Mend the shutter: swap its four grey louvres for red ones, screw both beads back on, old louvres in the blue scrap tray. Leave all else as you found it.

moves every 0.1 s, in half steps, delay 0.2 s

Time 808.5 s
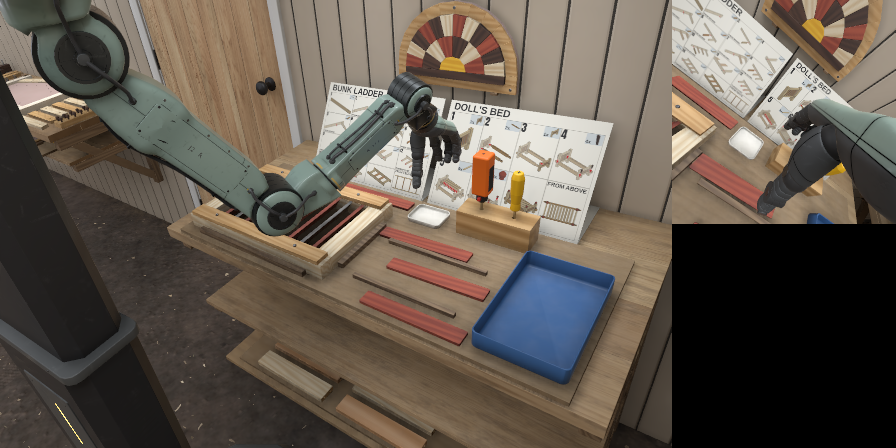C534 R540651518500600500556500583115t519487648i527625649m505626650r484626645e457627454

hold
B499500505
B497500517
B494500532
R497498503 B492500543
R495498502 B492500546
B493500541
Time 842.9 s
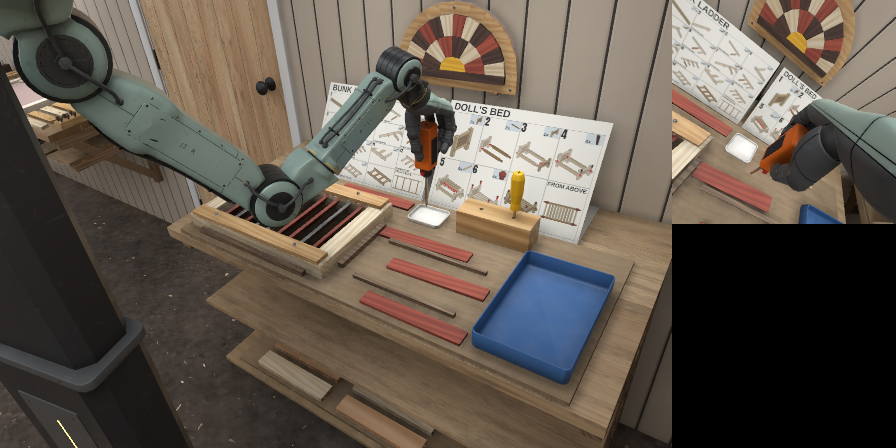C534 R541638518500600501563499578036t519530648i528584650m505585650r484578645e456623455

R590496513502502496500
R582498511
R570506510
R552510510
R525508507
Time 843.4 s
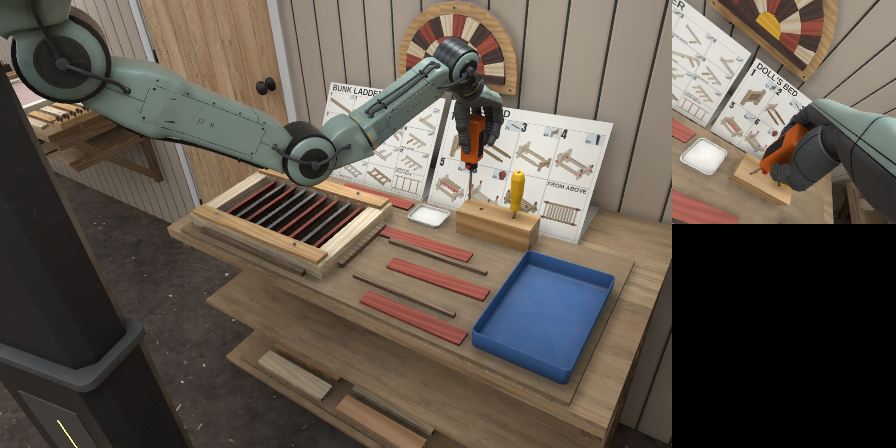C534 R568638521500600501563499577036t519530648i528584650m505585650r484578645e475605460

hold
hold
hold
R499512502
R501524503501500498500
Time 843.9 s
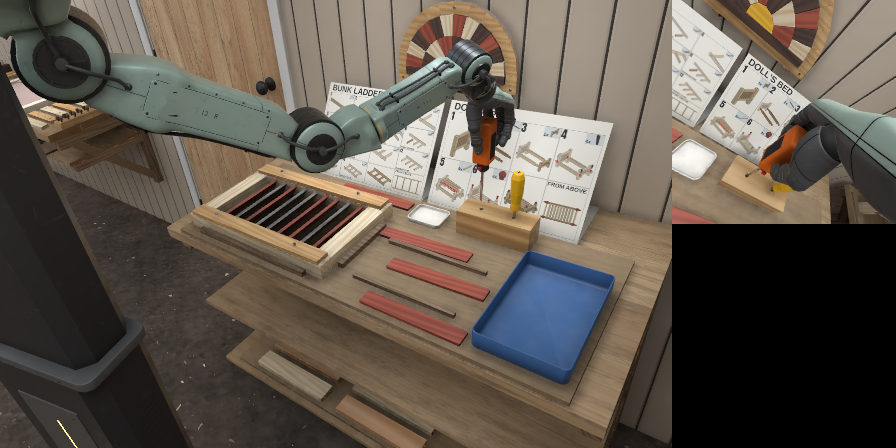C534 R573640522501600501563498577036t519530648i528584650m505585650r484578645e479599461

R501530503
R500526500
R498524499
R498520499
R498512499
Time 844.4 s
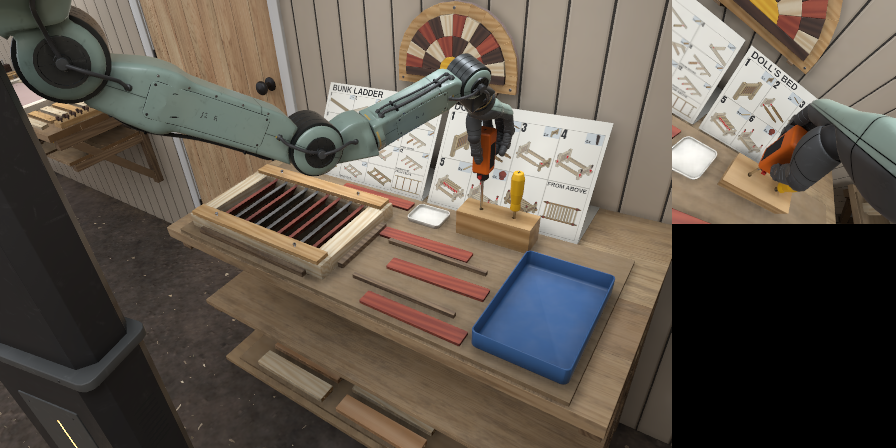C534 R573647522502600502563498577036t519530648i528584650m505585650r484578645e478600460

hold
hold
hold
hold
R500518500
R500540500
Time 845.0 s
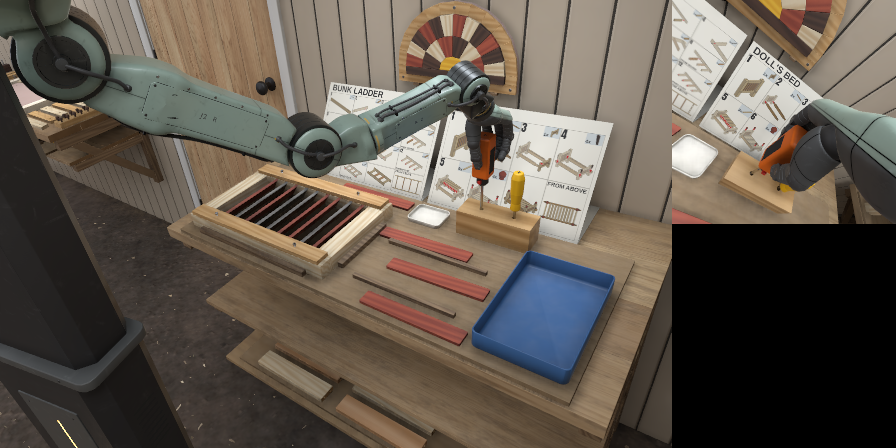C534 R573650522502600502563497577036t519530648i528584650m505585650r484578645e478601460

R500546500
R500538500
R498528499
R498520499t504530491i499481495m501490497
R498510499t501511498i499493499m500497499
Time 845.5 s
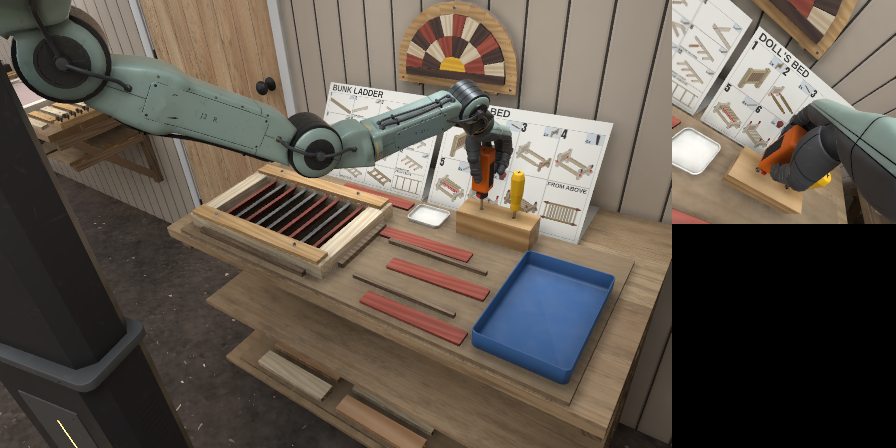C534 R573660522502600502563498577036t519530648i528584650m505585650r484578645e478601460

Rt500499500i500501500m500501500
Rr500501500
Ri500501500m500501500r500502500
Rt500500499r500502500
Rt500498500i500502500m500503500r500504500
Rt500493500i500506500m500506500r500508500
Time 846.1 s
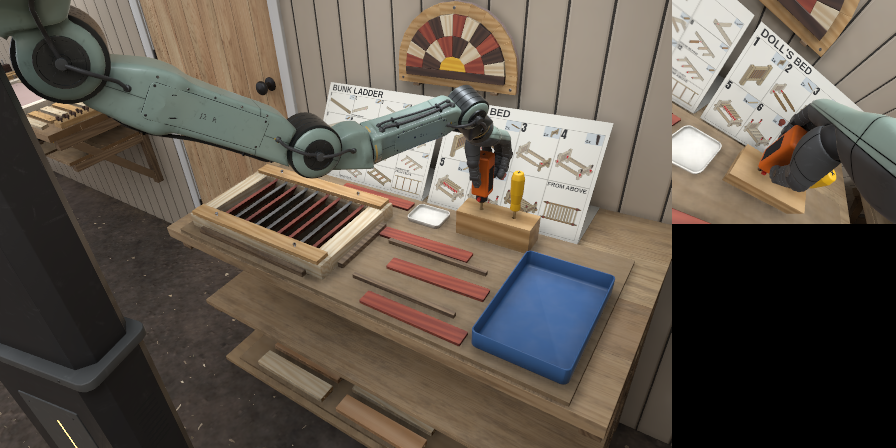C534 R573662522502600502563497577040t519527648i528586651m505587650r484579645e478601460

Rt501490500i500509499m500509499r500513500
Rt501492500r500512500
Ri499503500m501503500
Rt500499500m501499500
hold
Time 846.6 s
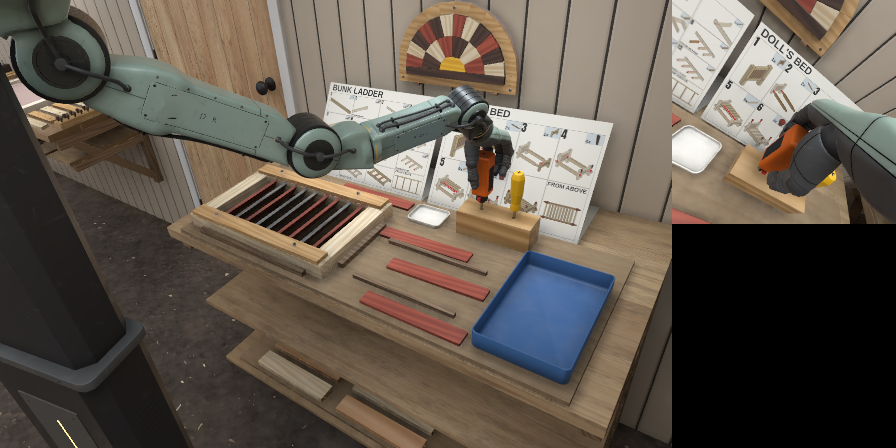C534 R573662522502600502563497577059t519518648i528595650m505596649r484594646e478601460

Rm500499500
Rt500501501
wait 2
R500474500t500503500i500496500m500497500r500496500
R500444500t500506500i500493500m500493501r500493500
R500420500t500509500i500490500m500491501r500490500
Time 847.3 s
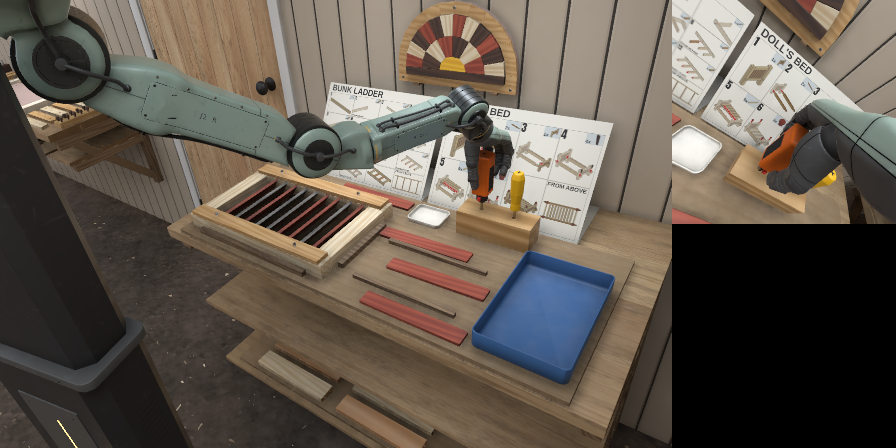C534 R573662522502600502563497577058t519518649i527595650m505595650r484595645e478601460

R498410499t500511500i500489500m500490500r500490500
R500420500t500511500i500489500m500489500r500489500
R500442500t500500499i500498499m500498499r500495500
R500468500t501514496i500490497m500494498r500495500
Rt500501500i500497500m500497500r500499500
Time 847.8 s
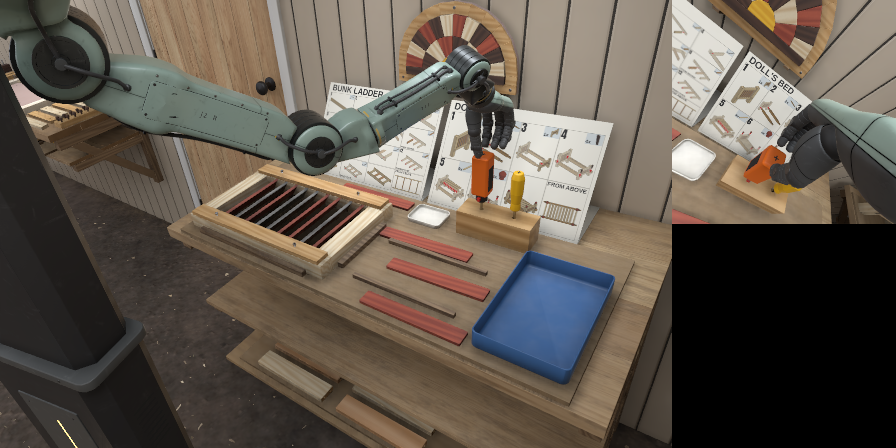C534 R573641522503600502563497577029t519531649i527579650m505580650r484580646e478600460

Rt500501501m500496501r500498500
Rt500499502i500501501m500498501
Rt500501500i500501500m500500499r500499500
Rt500496501i501507502m500504500r500498499
Rt499481502i501523503m500516502r501486491
Rt500467502i502533502m501526503r502471468
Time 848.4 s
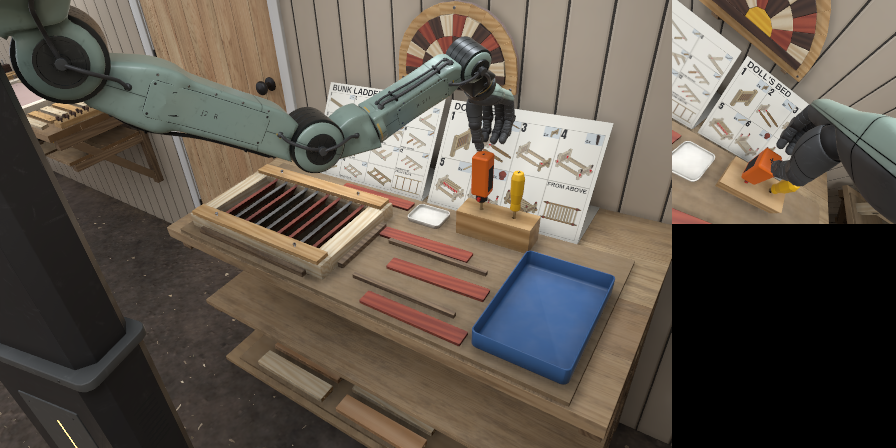C534 R573638522502600502563497577023t520535649i527577650m505577650r484577646e479599461

Rt501464499i503535498m502538500r502475450
Rt501471496i502526496m503528499r502487453
Rm502518498r501499472
Rt500492498m501510498r500500489
Rr500501494
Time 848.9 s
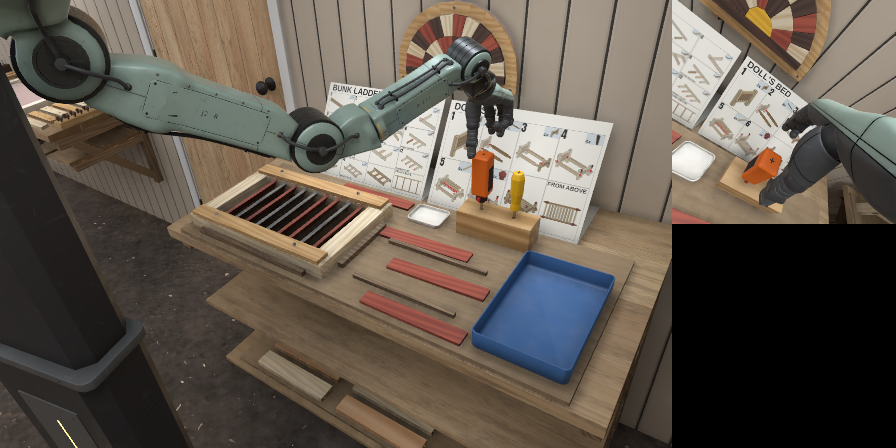C534 R573638522502600502563497577109t520492649i530622650m508618651r487547590e479599461

Ri500501500r500501496
R497500501t500506501i500497501m500499500
R477500514t500509501i500493501m500495500
R447498532t500511501i500490500m500491500
R420498548t500511500i501492499m500490500
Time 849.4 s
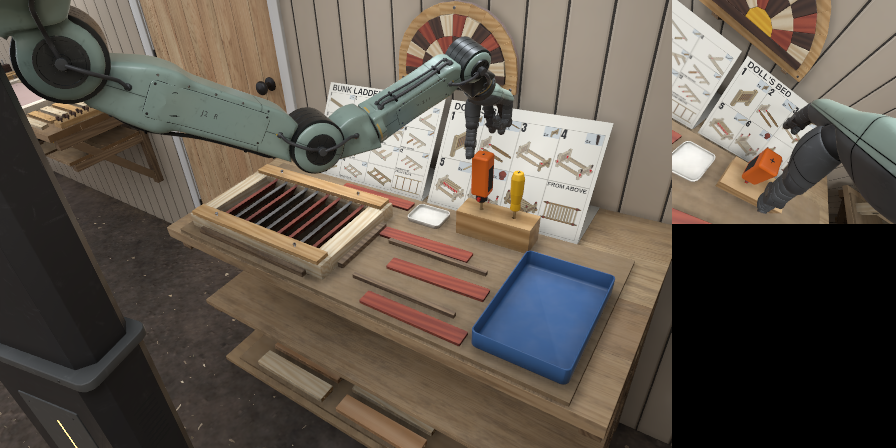C534 R572638522502600502564497577114t520491648i530622650m508625650r487548580e479599461

R402498560t500511500m500489500
R394498563t499511500i500495499m500490500
R395496561499498502500t499510500i500493500m500489500
R395498561498498504500t500511500i500490500m500489500
R394498563t500504500i500490500m500489500
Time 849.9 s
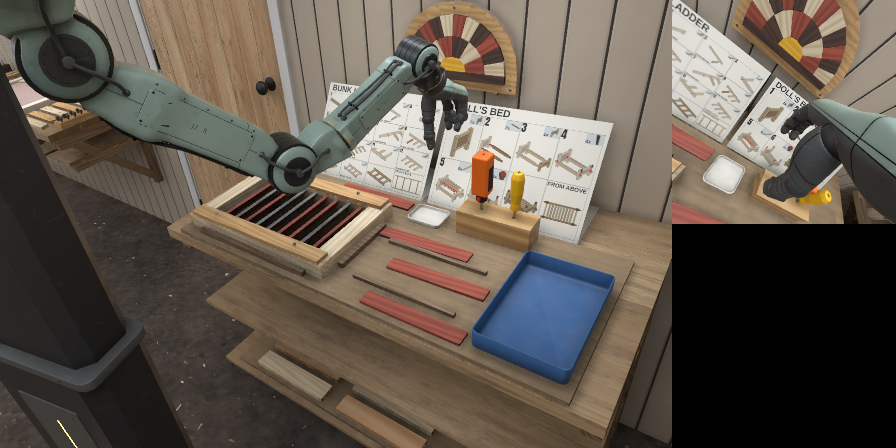C534 R548638537503600502563497577081t519508649i531609650m508609650r487548580e465612465

R394498563t500502500i500490500m500495500
R394498563499498502500t500503500i500495500m500495500
R394498563t500501500i500499500m500499500
R394496563499498502500t501513499i499495500m500493499r500501497
R397498562t500501500i500499500m500499500r500500499
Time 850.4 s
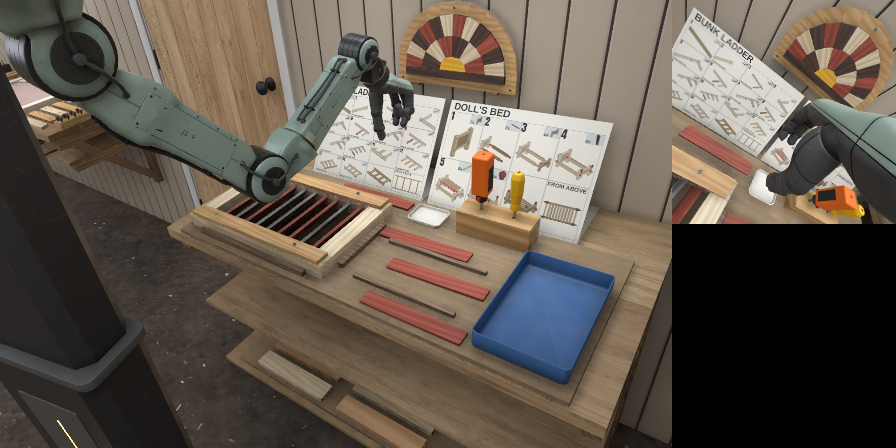C534 R518637554502600501563498578061t519516649i531596650m508596650r487548580e449619472

R397500562
R406514555499498502500r500500501
R424528546
R442544534499500502500
R457556525
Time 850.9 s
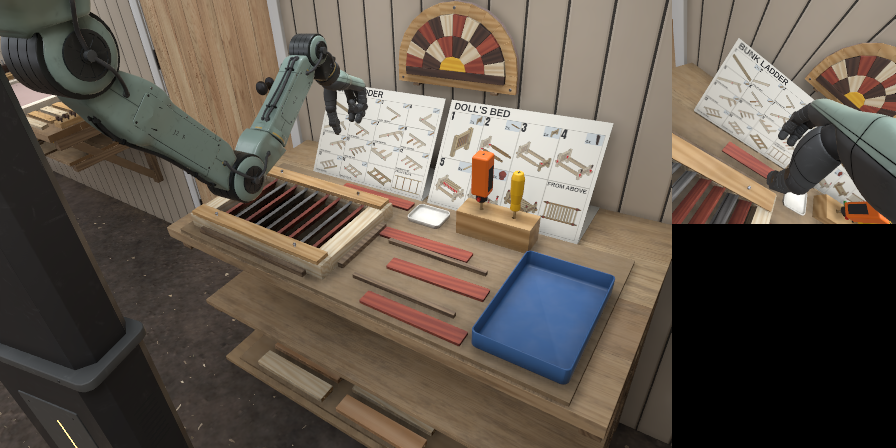C534 R491639570501600500562499579058t519518649i531595650m508595650r487548579e436622479

R465564520
R468566519
R470566520
R469566517
R469566517
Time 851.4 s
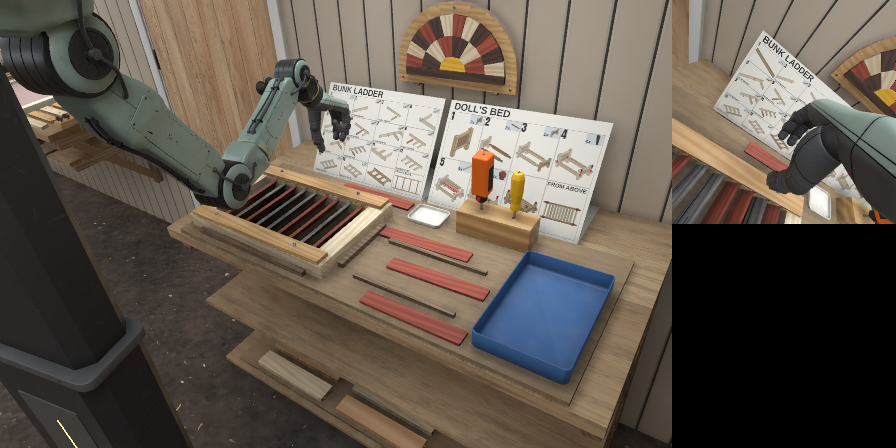C534 R479655577500600500562500579058t519518649i531595650m508595650r487548580e428626478

R471566518
R471566518
R468566519
R471562516
R474554515
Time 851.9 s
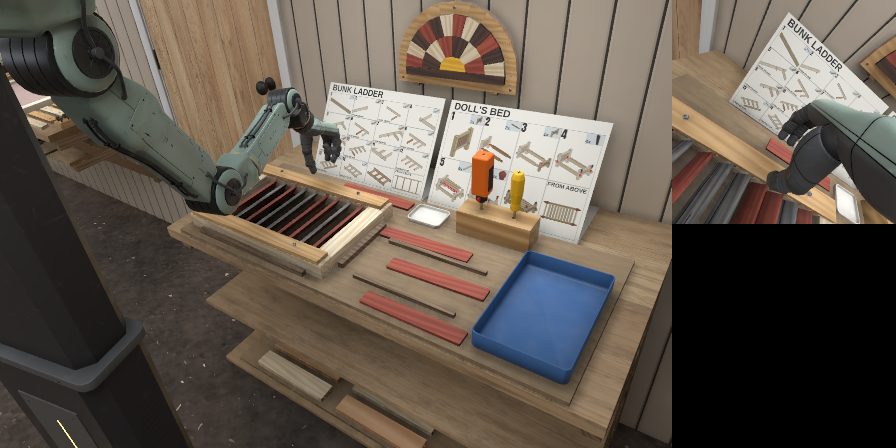C534 R470674582500600500562500579058t519518649i531595650m508595650r487548580e423628477

R483532510
R494510504
R500500500
R501500498
hold
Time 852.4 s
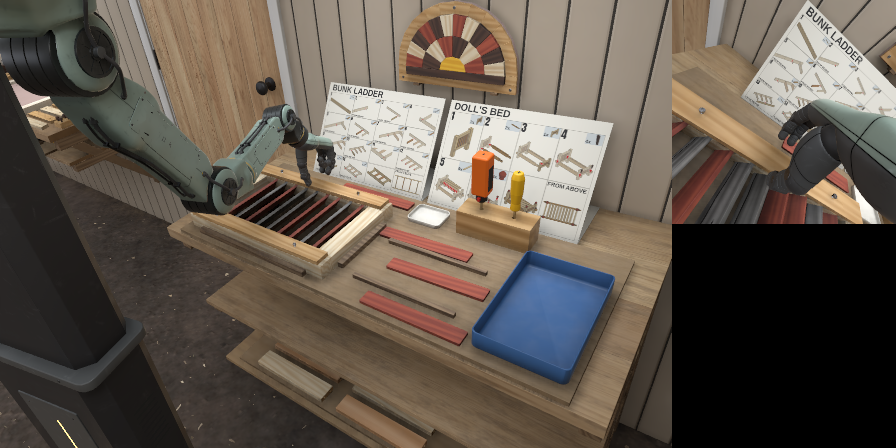C534 R466683585500600500562500579058t519518649i531595650m508595650r487548580e420628477

R500510500
R501522498t500502500i500499500m500499500
R501526498499498502500t500504500i500496500m500496500
R500524500t500506500i500497500m500498500
R500514500t500501500i500499500
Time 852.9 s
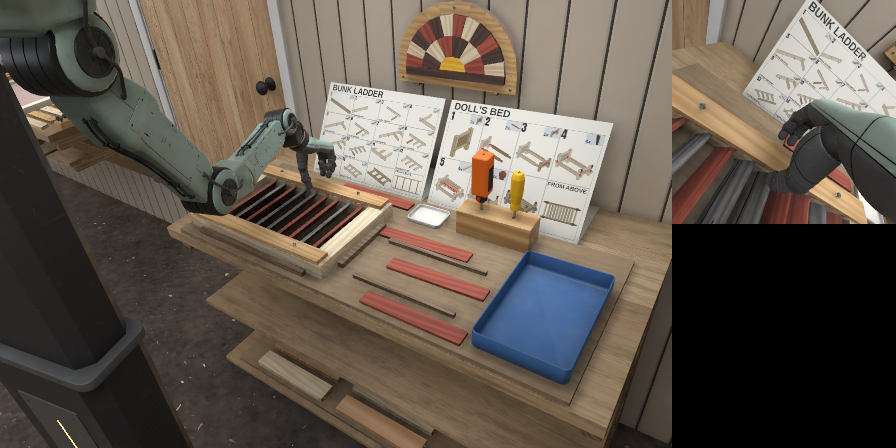C534 R466687584500600500562500579057t519518649i531594650m508594650r487548580e420628477

R500504500t500502500i500498500m500499500
Rt500499500i500499500
Rt500502500i500497500m500498500
Rt500505500i500495500m500495500
Ri500495500
Rt500505500i500495500m500495500
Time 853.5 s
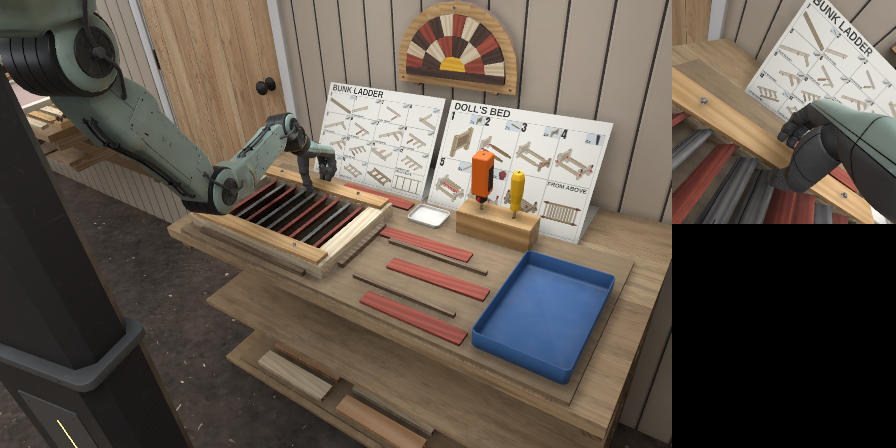C534 R466689584500600500561500579049t519522649i531590650m508590650r487548580e421628477

Rt500500499i500499500m500495500
Rt500506499i500496499m500497499
Rt501517497i499492498m500494498r500500497
Rt502526493i499488497m500491496r500500496
R500496500t502526493m500490496
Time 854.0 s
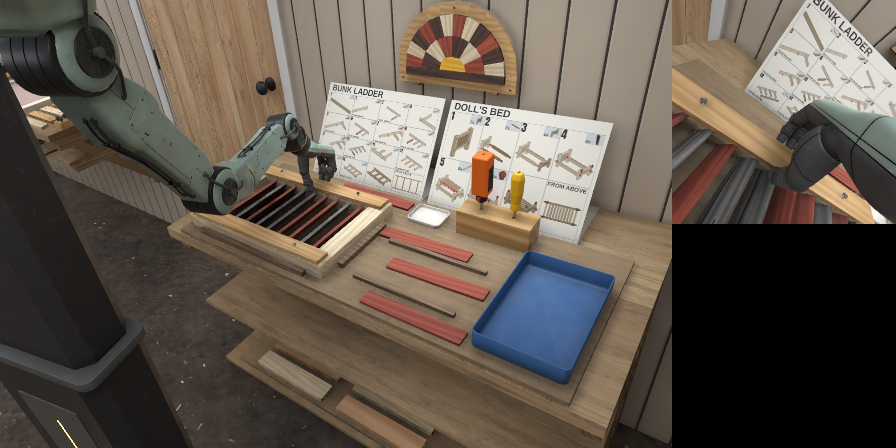C534 R466689584500600500561500579041t519526649i531585650m508585650r487548579e421628477

R500490500t502526493i499487497m499488496r500500497
R500486500t502524494i498486497r500500497
R500490500r500500497
R500492500r500501497
Rr500501497
